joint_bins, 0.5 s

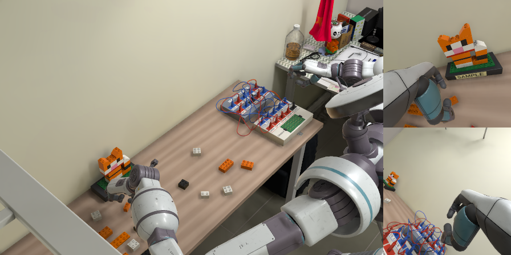R joints 124 105 -108 129 50 -1 26, 599 -419 221, 64 24 -73, 64 35 68, 7, tips 24 39 133, 26 78 135, 9 54 93. L joints 81 67 -60 103 44 -67 67, 772 444 47, 4 -7 -100, -90 -43 0, 19, tips 24 -31 133, 25 -86 135, 9 -55 93. Torso joints 422. Camera -244 1157 1560, 50 -54 -68, -74 -67 -1

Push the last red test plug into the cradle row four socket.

88 112 190 123 207 77 134 14 128 128 128 128 128 128 128 128 128 128 128 128 128 128 128 128 40 128 128 128 128 128 128 128 128 128 128
